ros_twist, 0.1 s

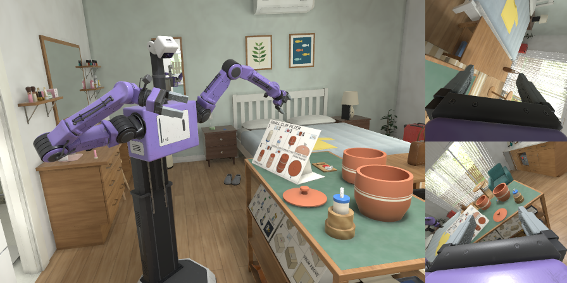R 403 -186 472, 72 63 -29, 50 -77 -40, 94. L 290 836 335, 0 81 -58, 20 57 80, 94. Base. Camera 1180 -897 601, -65 72 -25, 75 66 -6

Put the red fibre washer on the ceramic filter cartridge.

right_twist: {linear: {x: -0.003, y: 0.004, z: 0.000}, angular: {x: 0.00, y: 0.00, z: 0.00}}
right_gripper: {position: 0.094}
left_twist: {linear: {x: -0.004, y: 0.004, z: -0.003}, angular: {x: -0.01, y: -0.03, z: 0.05}}
left_gripper: {position: 0.094}
cmd_vel: {linear: {x: 0.052, y: 0.000}, angular: {z: 0.02}}
